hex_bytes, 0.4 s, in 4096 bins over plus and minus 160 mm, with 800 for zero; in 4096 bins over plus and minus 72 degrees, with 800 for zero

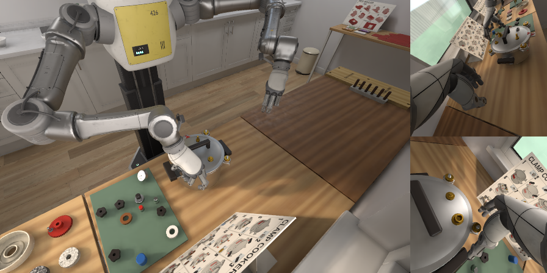R -47 567 370, -18 98 11, 84 21 -50, 101, tips 9 -8 134, 25 112 135, 7 106 135, -11 44 72. L 268 471 655, 0 100 0, 30 0 96, 32, tips 15 -27 135, 26 -74 136, 7 -75 136, -11 -43 71. Base. Camera 703, 1 71 71, 100 -2 0

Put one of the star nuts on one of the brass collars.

7D07C57387F27F47CF01680580B7FF8008008007FF811809800800800800800800800800800B20800800800800800800800800800800800800800800800
